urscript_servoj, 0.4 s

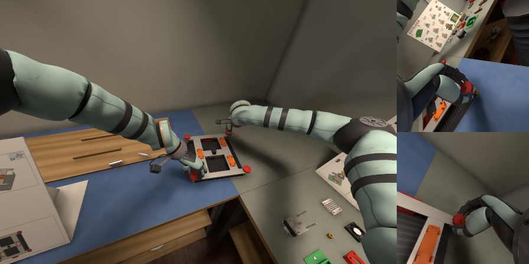R joints 88 66 -81 91 78 -76 100, 639 -288 47, -1 1 -100, 93 -38 -1, 25, tips 12 21 104, 20 58 105, 6 59 105. L joints 135 22 -134 95 18 33 66, 437 -73 50, 1 -1 -100, 29 96 0, 25, tips 13 -21 104, 20 -58 105, 5 -58 105. Torso joints 181. Base. Head -12 30. Camera 191 -21 483, 72 -18 -66, -20 -98 4
servoj([1.5303, 1.1535, -1.4190, 1.5930, 1.3577, -1.3332, 1.7490]) # right
rq_move(177) # right
set_thumb([0.012, 0.021, 0.104]) # right
set_index([0.020, 0.058, 0.105]) # right
set_middle([0.006, 0.059, 0.105]) # right
servoj([2.3504, 0.3924, -2.3353, 1.6529, 0.3154, 0.5722, 1.1445]) # left
rq_move(177) # left
set_thumb([0.013, -0.021, 0.104]) # left
set_index([0.020, -0.058, 0.105]) # left
set_middle([0.005, -0.058, 0.105]) # left
set_torso([0.181])
set_base([0.000, 0.000, 0.0000])
set_head([-0.2110, 0.5231])

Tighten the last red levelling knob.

servoj([1.6745, 0.8973, -1.5618, 1.3051, 1.7558, -1.9246, 2.6586]) # right
rq_move(224) # right
set_thumb([0.014, 0.031, 0.102]) # right
set_index([0.019, 0.054, 0.104]) # right
set_middle([0.005, 0.054, 0.104]) # right
servoj([2.2153, 0.2283, -2.2482, 1.2122, -0.3477, 1.3732, 0.6138]) # left
rq_move(225) # left
set_thumb([0.014, -0.037, 0.100]) # left
set_index([0.019, -0.051, 0.103]) # left
set_middle([0.005, -0.051, 0.103]) # left
set_base([0.000, 0.000, 0.0001])
